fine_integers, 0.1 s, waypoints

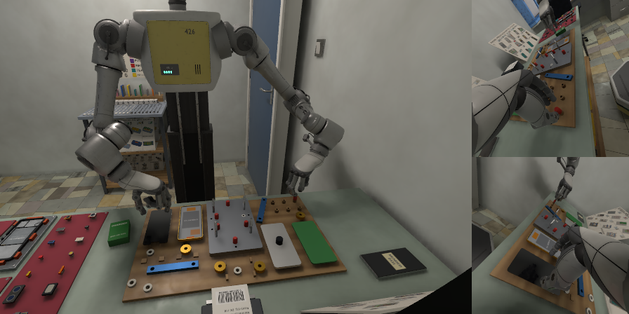R 492 -95 79, 0 2 -100, 6 100 2, 33, tips 13 16 134, 16 85 136, 6 47 80, -11 43 71. L 430 389 61, 3 -6 -100, -50 86 -6, 22, tips 15 -31 134, 26 -70 135, 7 -70 135, -11 -43 71. Base. Camera 1088 63 544, -88 14 -45, 15 99 1
49176,-9523,7942,-911,-31387,-325,3342,1294,1634,13420,1643,8518,13552,648,4675,7978,-1077,4302,7140,42991,38898,6082,-8122,30181,-956,2215,1544,-3147,13383,2574,-6967,13510,672,-6996,13490,-1078,-4337,7098,0,0,0

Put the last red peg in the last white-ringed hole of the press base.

49188,-9591,7930,-952,-31464,-308,3309,1280,1644,13421,1626,8457,13475,647,4674,7966,-1075,4308,7139,43038,38825,4663,-8088,30170,-873,2252,1496,-3162,13378,2573,-6976,13513,670,-7028,13493,-1079,-4338,7014,65,-12,7
